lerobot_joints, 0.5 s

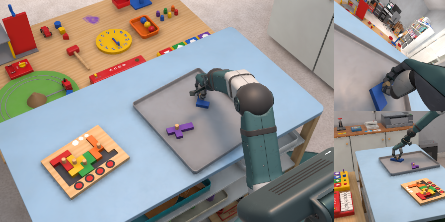R joints 35 37 96 11 0, 589 -328 36, 0 -2 -100, 82 -57 1, 7, tips 15 35 124, 24 58 126, 6 57 125. Torso joints 490. Base. Camera -84 586 1277, 44 -47 -77, -73 -69 0
{"j1.pos": 34.7, "j2.pos": 36.6, "j3.pos": 95.7, "j4.pos": 10.7, "j5.pos": 0.1, "grip.pos": 8, "thumb_x.pos": 15.2, "thumb_y.pos": 35.2, "thumb_z.pos": 123.9, "index_x.pos": 23.7, "index_y.pos": 57.6, "index_z.pos": 125.6, "middle_x.pos": 6.5, "middle_y.pos": 57.4, "middle_z.pos": 124.9, "t1.pos": 490.3, "forward.pos": 0.0, "left.pos": 0.0, "turn_left.pos": 0.0}

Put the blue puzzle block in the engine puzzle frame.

{"j1.pos": 34.6, "j2.pos": 34.2, "j3.pos": 95.3, "j4.pos": 13.5, "j5.pos": 0.2, "grip.pos": 0, "thumb_x.pos": 15.9, "thumb_y.pos": 44.1, "thumb_z.pos": 121.4, "index_x.pos": 22.7, "index_y.pos": 51.4, "index_z.pos": 123.5, "middle_x.pos": 6.4, "middle_y.pos": 52.2, "middle_z.pos": 123.1, "t1.pos": 490.4, "forward.pos": 0.1, "left.pos": 0.0, "turn_left.pos": 0.0}
